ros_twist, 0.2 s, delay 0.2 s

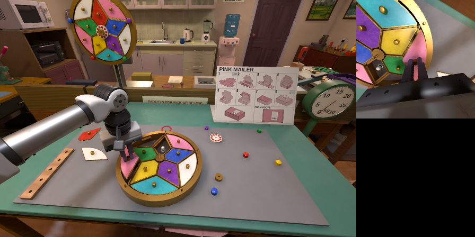R 582 201 947, 0 0 -100, -58 81 0, 11. Base. Head 4 35. Camera 258 6 1342, 82 6 -57, 7 -100 0

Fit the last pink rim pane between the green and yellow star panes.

twist: {linear: {x: 0.003, y: -0.002, z: -0.004}, angular: {x: 0.00, y: 0.00, z: 0.00}}
gripper: {position: 0.000}
cmd_vel: {linear: {x: 0.000, y: 0.000}, angular: {z: 0.00}}
head: {pan: 0.00, tilt: 0.00}
